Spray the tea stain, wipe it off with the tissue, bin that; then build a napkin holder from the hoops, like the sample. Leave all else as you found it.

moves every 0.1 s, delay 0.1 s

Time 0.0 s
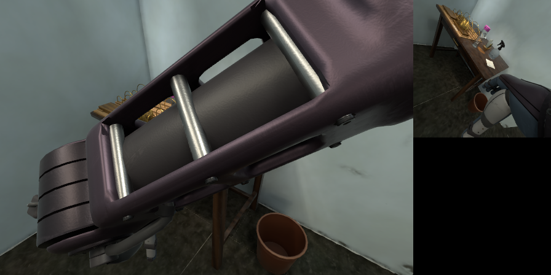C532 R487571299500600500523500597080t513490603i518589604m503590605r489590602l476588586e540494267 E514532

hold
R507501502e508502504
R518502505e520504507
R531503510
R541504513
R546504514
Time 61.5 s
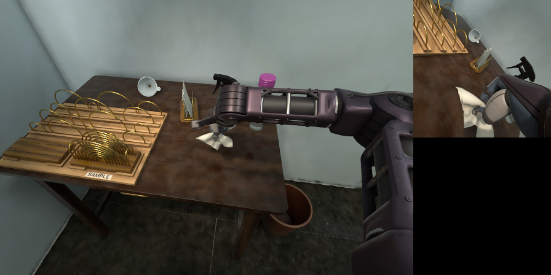C545 R508602353500600500479500598000t513526604i518537604m504537605r489538603l477540592e579554312 E488546

B499454535
B498462530
B498471523
B499480516
B500488509
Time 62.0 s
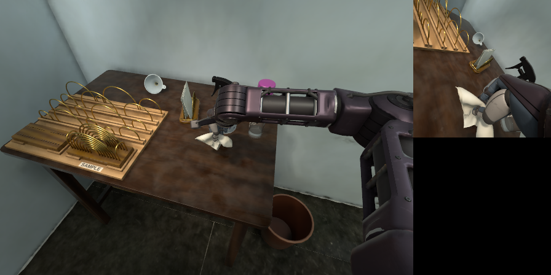C545 R508602352500600499479501598000t513526604i518537604m504537605r489538603l477540592e578554312 E488546

hold
hold
hold
hold
hold
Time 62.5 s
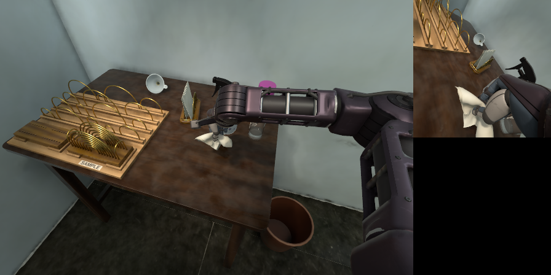C545 R508602352500600500479500598000t513526604i518537604m504537605r489538603l477540592e579554312 E488546

R514502497501502502500
R528504494502505505500
R544506491502508508500e543499470
R552508490503510510500e549499459
R557509489503511511500e549506451
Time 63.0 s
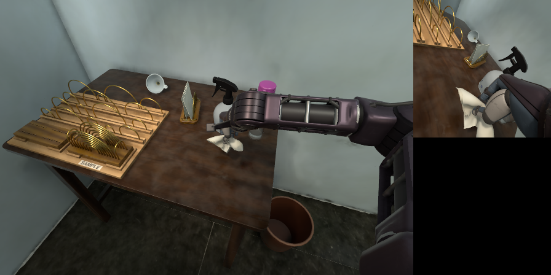C545 R518603351494600502485498599000t513526604i518537604m504537605r489538603l477540592e589555305 E488546

R557509489503510510500
R558509489503510510500
R557509489503510510500
R557510489503511510500
R556510490503511510500
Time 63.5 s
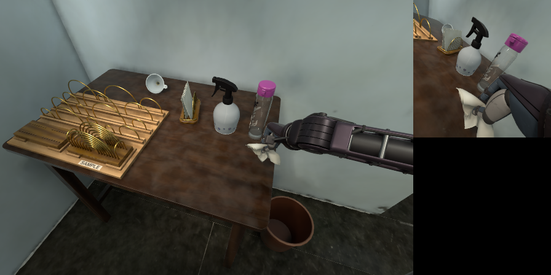C545 R547608346476597510505491599000t513526604i518537604m504537605r489538603l477540592e611557278 E488546

R557510490503511510500
R556511490503510511500
R555518492504511511500
R550526494503512510500
R541537497498513503500
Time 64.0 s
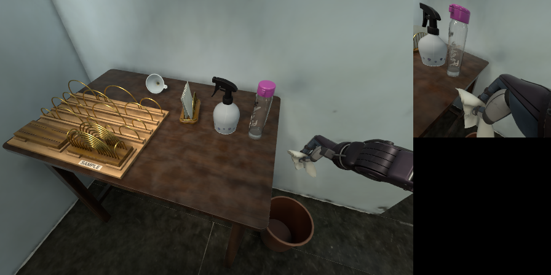C545 R576614342461590521526488596000t513526604i518537604m504537605r489538603l477540592e618554255 E488546

R529544501494512496500
R519551506492511492500
R513554508492511491500
R510556509492511491500
R509555509492511492500
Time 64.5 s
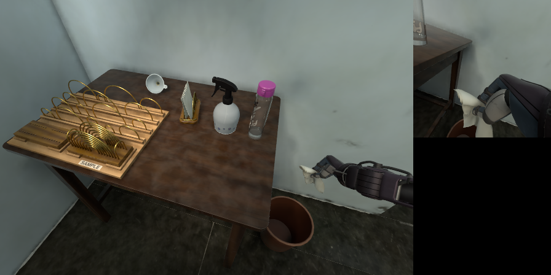C545 R591638343469593521545495589000t513526604i518538604m504537605r489538603l477540592e616558264 E488546

R509555508492511492500e479521545
R508554508493511492500
R508555508493511492500
R509556508492511492500
R510556508492510492500
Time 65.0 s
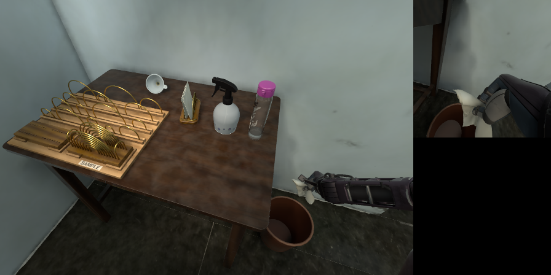C545 R597667347485598512560499580000t513526604i518538604m504537605r489538603l477540592e605571285 E488546

R509554508492510492500
R507545506493509493500
R504534505495507495500
R503521503497505497500
R501511501
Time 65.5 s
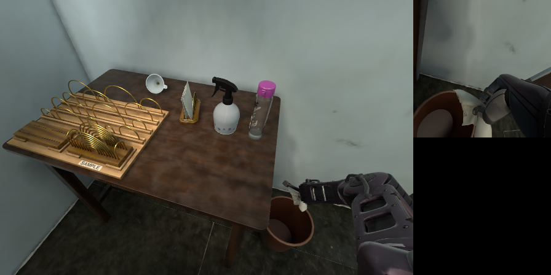C545 R602692350498600501572501570000t513526604i518538604m504537605r489538603l477540592e584592296 E488546

R500504500500501499500
hold
hold
hold
hold
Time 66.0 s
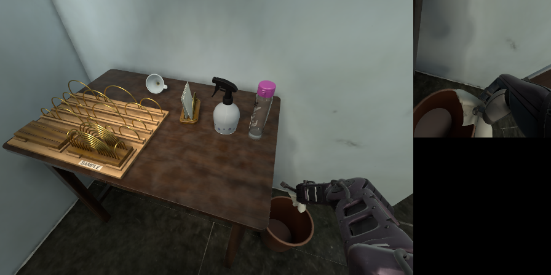C545 R602695351500600500573500568000t513526604i518538604m504537605r489538603l477540592e580596297 E488546

R500499500
R500498500
hold
hold
hold
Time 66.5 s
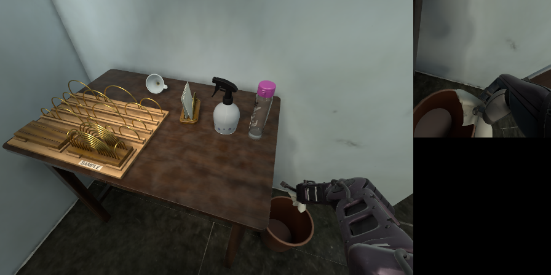C545 R603695351500600500573500568000t513526604i518538604m504537605r489538603l477540592e580596297 E488546

hold
hold
hold
Rt504530485i497486492m501494495r500503500l499502500
Rt502515495i500502499m499508500r499509501l497509501
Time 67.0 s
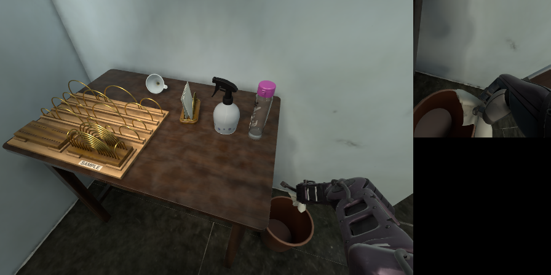C545 R603695351500600500573500568000t513526604i518538604m504537605r489538603l477540592e580596297 E488546

Rt500494500i500521502m500523501r499524501l498522501
Rt500485501i500523502m499526502r500522500l500523500
Rt499480502i499523500m501518500
Rt499488501m501511499r501509499l501509499
Ri499506499r501505499l501505499
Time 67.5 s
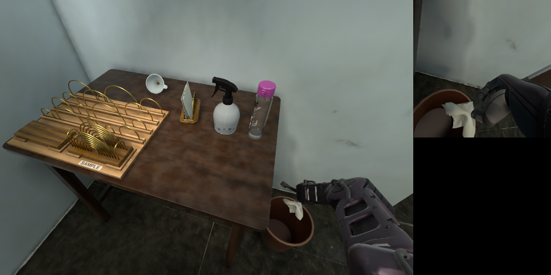C545 R603695351500600500573500568030t513517604i518560606m502561606r489561603l476563592e580596297 E488546

hold
hold
Rr500501500
hold
hold
